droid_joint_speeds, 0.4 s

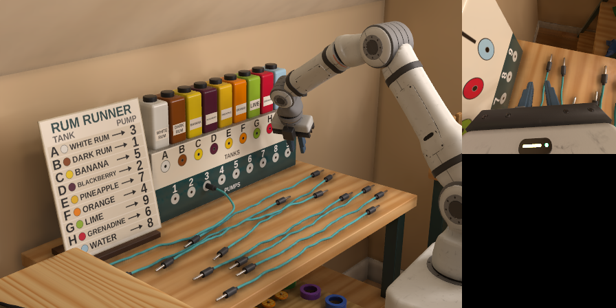R joints 14 35 89 -36 48 87, 653 -252 110, 10 -48 -87, -98 -20 0, 23. Torso joints 389. Base. Camera -349 1429 799, 56 -76 -34, -80 -59 -1

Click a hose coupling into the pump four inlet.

[0.21, 0.25, -0.22, 0.00, 0.19, 0.41, 0.80, 0.000, 0.000, 0.000, 0.000]
